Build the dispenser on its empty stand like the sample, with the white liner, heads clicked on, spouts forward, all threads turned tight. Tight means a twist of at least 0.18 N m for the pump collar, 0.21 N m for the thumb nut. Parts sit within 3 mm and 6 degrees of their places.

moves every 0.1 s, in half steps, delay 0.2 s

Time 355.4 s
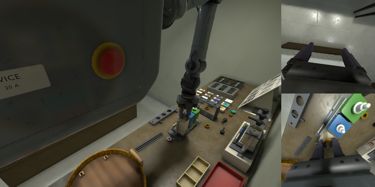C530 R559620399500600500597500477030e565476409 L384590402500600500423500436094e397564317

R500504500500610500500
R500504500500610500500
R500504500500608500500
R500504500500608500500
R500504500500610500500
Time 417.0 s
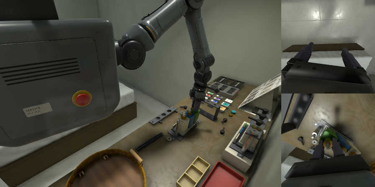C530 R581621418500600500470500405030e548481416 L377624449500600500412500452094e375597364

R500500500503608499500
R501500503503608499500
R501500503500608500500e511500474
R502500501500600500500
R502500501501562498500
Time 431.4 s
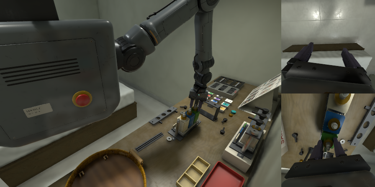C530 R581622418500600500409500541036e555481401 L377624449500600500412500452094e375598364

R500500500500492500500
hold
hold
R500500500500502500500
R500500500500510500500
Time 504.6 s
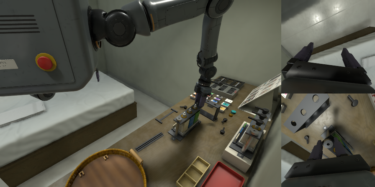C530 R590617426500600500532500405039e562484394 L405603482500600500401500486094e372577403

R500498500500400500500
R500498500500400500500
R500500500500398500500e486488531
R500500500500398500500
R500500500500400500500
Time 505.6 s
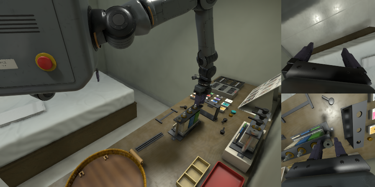C530 R590617426501600500577500564039e555480409 L405603482500600500401500486094e372577403

hold
R500500500500500500461
hold
hold
hold
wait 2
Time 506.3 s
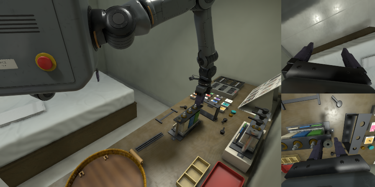C530 R590617427500600500571500571033e555480409 L405603482500600500401500486094e372577403

hold
hold
R502500501501524498500
R502500501501568498500
R502500501500596500500e512502473
R502500501501604498500
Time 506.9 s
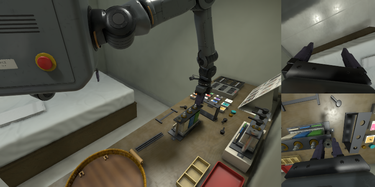C530 R590617426500600500581500559027e556480407 L405603482500600500401500486094e372577403

R500500500501604498500
R500500500500604500500
R500500500500606500500
R500500500501606498500
R500500500500604500500
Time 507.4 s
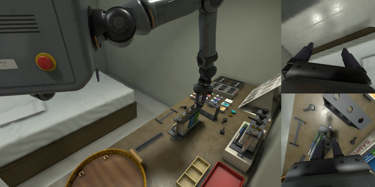C530 R590617426500600500589500454027e560482398 L405603482500600500401500486094e372577403

R500500500500604500500
R500500500500604500500
R500500500500604500500
R500500500500606500500
R499500502500606500500
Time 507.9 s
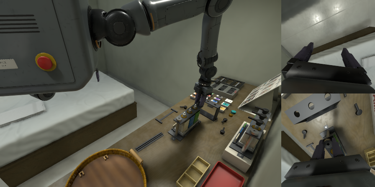C530 R590617426500600500519500402027e563485392 L405603482500600500401500486094e372577403

R499500502500604500500
R499500502500604500500
R499500502500604500500
R499500502500606500500
R499500502500606500500
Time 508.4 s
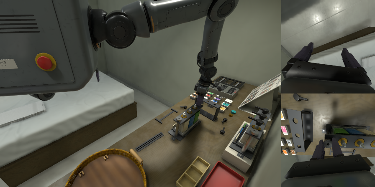C530 R590617426500600500420500440027e564487387 L405603482500600500401500486094e372577403

R499500502500604500500
R499500502500604500500
R501500503500606500500
R501500503500606500500
R501500503500604500500
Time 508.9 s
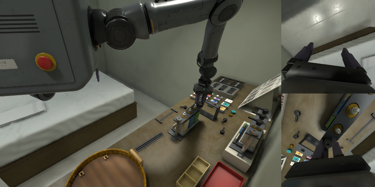C530 R590617426500600500407500536027e565489384 L405603482500600500401500486094e372577403

R501500503500580500500
R501500503500538500500
hold
hold
R501500503500500500512
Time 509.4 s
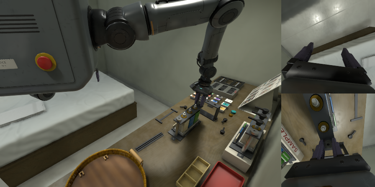C530 R589617426500600500441500581027e565491382 L405603482500600500401500486094e372577403

hold
hold
hold
R501500498500492500500
R501500498500456500500
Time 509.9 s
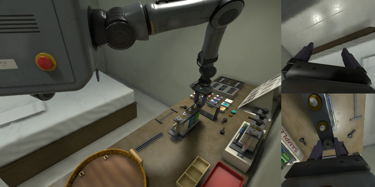C530 R590617427500600500441500581039e565491383 L405603482500600500401500486094e372577403

R501500498500418500500
R500500500500400500500
R500500500500398500500
R500500500500398500500
R500500500500398500500
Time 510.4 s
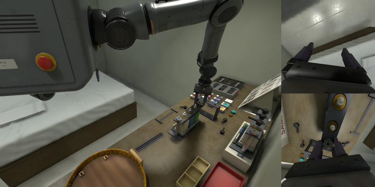C530 R590617426500600500402500522039e565489384 L405603482500600500401500486094e372577403

R499500502500398500500
R500500500500398500500
R500500500500398500500
R500500500500398500500
R500500500500400500500e493486519
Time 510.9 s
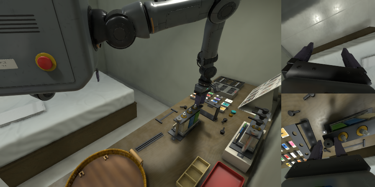C530 R590617426500600500435500424039e564487388 L405603482500600500401500486094e372577403

R500498500500398500500
R500500500500398500500
R500500500502398501500
R500500500500398500500
R500500500501400498500
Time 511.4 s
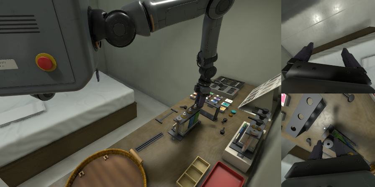C530 R590617426500600500518500402039e562484393 L405603482500600500401500486094e372577403

R500500500500400500500
R500500500500398500500
R500500500500398500500
R500500500500406500500
R499500502500442500500
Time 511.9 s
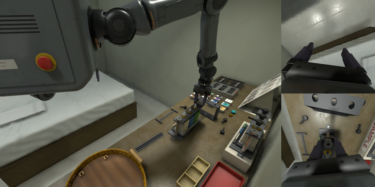C530 R590617426500600500595500468039e560482398 L405603482500600500401500486094e372577403

R500500500
hold
R501500498500500500461
hold
R500500500
hold
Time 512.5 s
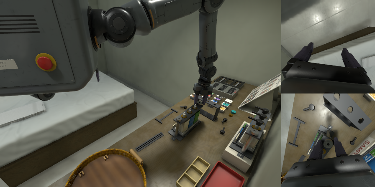C530 R590617426500600500599500485039e559481400 L405603482500600500401500486094e372577403

hold
hold
R500500500500508500500
R500500500500544500500
R500500500502582501500
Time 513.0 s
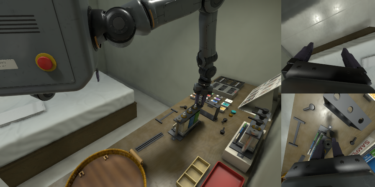C530 R590617426500600500599500484027e559481400 L405603482500600500401500486094e372577403

R500500500502600501500
R500500500500602500500
R500500500500602500500
R500500500500602500500
R500500500500602500500
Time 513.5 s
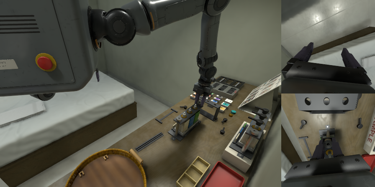C530 R590617426500600500547500412027e562484393 L405603482500600500401500487094e372577403

R500500500502602501500
R499500502500602500500
R499500502500602500500
R499500502502602501500
R499500502500602500500
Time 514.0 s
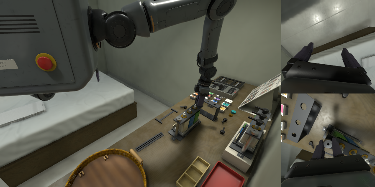C530 R590617426500600500462500408027e564486389 L405603482500600500401500486094e372577403

R499500502500602500500
R499500502502602501500
R499500502502602501500
R499500502500602500500
R499500502500602500500
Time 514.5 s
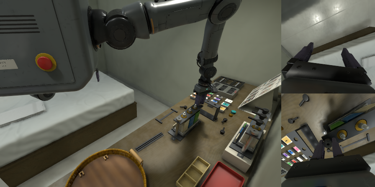C530 R590617426500600500400500490027e565489385 L405603482500600500401500486094e372577403

R501500503500602500500
R501500503500602500500
R501500503501596498500
R501500503501560498500
hold
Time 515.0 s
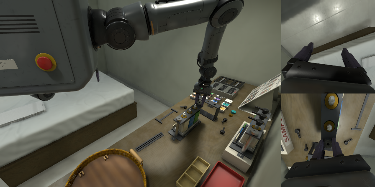C530 R590617426500600500429500571027e565491383 L405603482500600500401500486094e372577403

hold
hold
R502500501500500500512
hold
hold
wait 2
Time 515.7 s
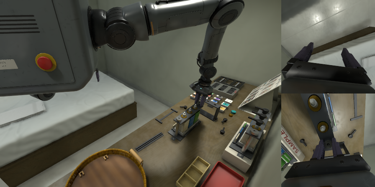C530 R590617426500600500443500582027e565491382 L405603482500600500401500486094e372577403

R500500500
R500500500500476500500
R500500500500434500500
R500500500500406500500
R500500500500400500500
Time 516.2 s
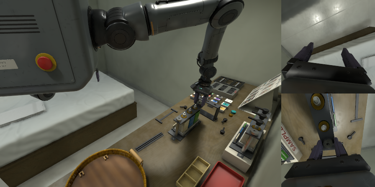C530 R590617427500600500425500566039e565491383 L405603482500600500401500486094e372577403

R500500500500400500500
R500500500500398500500
R499500497500398500500
R500500500500398500500
R500500500500398500500
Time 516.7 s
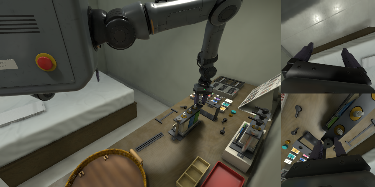C530 R590617426500600500406500466039e564489386 L405603482500600500401500486094e372577403

R500500500500398500500e494484517
R500500500500398500500
R500500500500398500500
R499500502502400501500
R500500500500400500500
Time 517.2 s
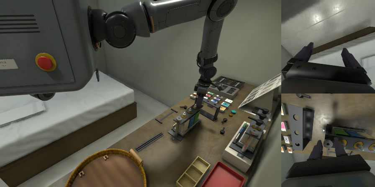C530 R590617426500600500477500403039e563486390 L405603482500600500401500486094e372577403

R500498500500398500500
R500498500500398500500
R500500500500398500500
R500502500500398500500
R500500500500400500500
